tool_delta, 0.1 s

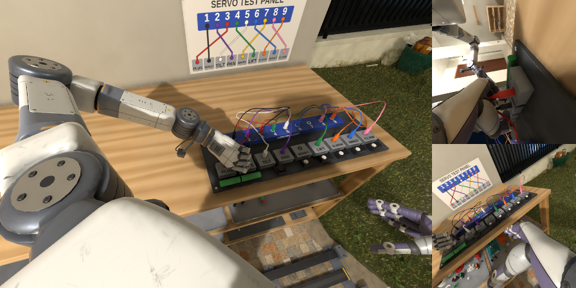R 351 417 120, -76 53 37, 51 15 85, 96, tips 15 -12 123, 21 106 124, 4 106 125, -13 107 122, -28 104 102. L 96 477 339, 78 55 30, -39 5 92, 13, tips 18 -26 107, 18 -65 108, 7 -44 74, -10 -40 66, -21 -39 59. Base. Head 40 50. Camera 523, 0 77 64, 100 0 0

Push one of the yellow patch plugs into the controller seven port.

Rt500500500 L481500484499501497498t500498499i500500500m500500500l500500500 B500500500 E499500
